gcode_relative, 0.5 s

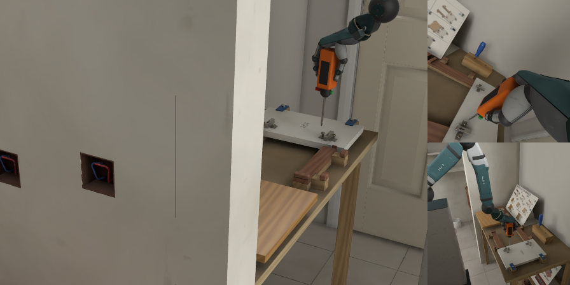R 21 -449 221, 6 -9 -99, -22 -97 7, 35, tips 16 17 124, 24 67 125, 7 68 125. Base. Camera 1769 135 825, -81 -43 -41, -48 88 2

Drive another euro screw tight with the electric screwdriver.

G91 G1 X-0.7 Y5.6 Z-4.8 A-0.1 B-0.2 C-0.8 S20.5
M100 (thumb) 0.6 1.0 -1.0
